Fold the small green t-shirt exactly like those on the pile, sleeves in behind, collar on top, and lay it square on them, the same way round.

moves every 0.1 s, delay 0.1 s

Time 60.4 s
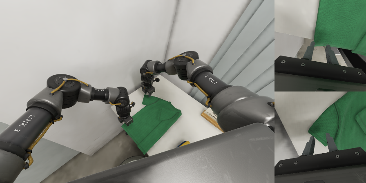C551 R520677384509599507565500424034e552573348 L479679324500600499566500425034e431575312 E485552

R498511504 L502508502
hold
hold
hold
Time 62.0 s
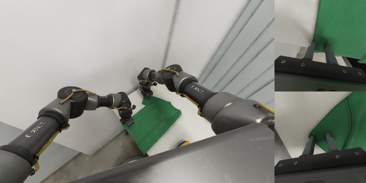C551 R518690388509599508566500425034e541585342 L480691326500600500566500425030e434586309 E485552

hold
L499502500500500500509
hold
hold
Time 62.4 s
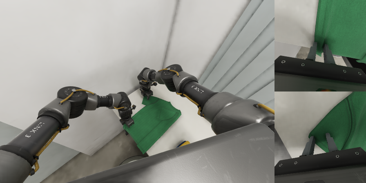C551 R518690387509599509566500425034e541584342 L480690326500600500566500425021e434586309 E485552

hold
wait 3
R501502499500500500490 L501502499500500500492
R502502498500500500490 L502502498500500500490
R503502497500500500490 L502502497
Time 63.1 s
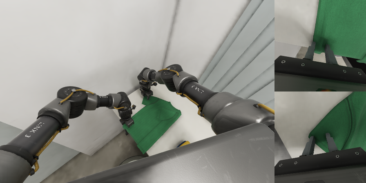C551 R518690387509599509566500425034e541584342 L480690326500600500566500425029e434586309 E485552

R503502497500500500490 L502502498500500500490
R504502497 L503502497500500500490
R504502496499500500490 L503502497500500500497
R504502497499500500492 L503502497
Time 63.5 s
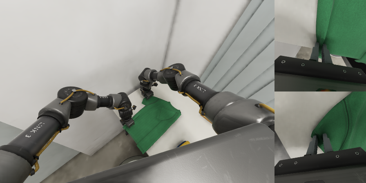C551 R519690386509599509566501425015e544584343 L481690325500600500566500425010e434586309 E485552

R503502497500500500493 L503502497500500500495
R503502497500500500495
R503502497 L502502497
hold
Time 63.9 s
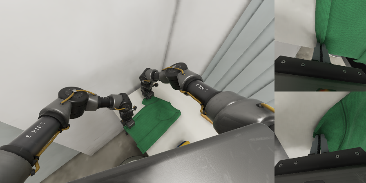C551 R520690385509599509566501425005e547583344 L482690324500600500566500425003e434586308 E485552

hold
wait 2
R501501499
R502497499 L501500499
R502492498 L501498499
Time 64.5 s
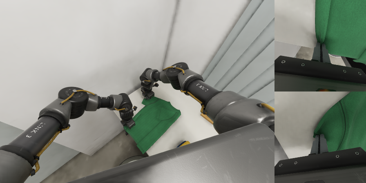C551 R521690385509599509566501425002e548583344 L482690324500600500566500425003e434586308 E485552

R502485498 L501495499
R503480497 L501492499
R504478495 L501492498
R506478493e517480508 L502492498
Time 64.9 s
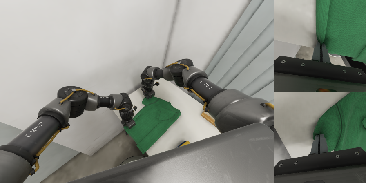C551 R521685384509599509566501425002e552579346 L483689323500600500566500425003e434585308 E485552

R507480492 L503493497
R508481491 L502494497
R509482489 L502494497
R510483488 L503494497
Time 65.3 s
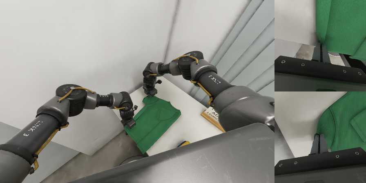C551 R524676381509599509566501425002e560571349 L483685322500600500566500425003e434583309 E485552

R512485487 L503495496
R512486486 L504495496
R512489486501500501500 L504496496
R512491486503500503500 L503496496
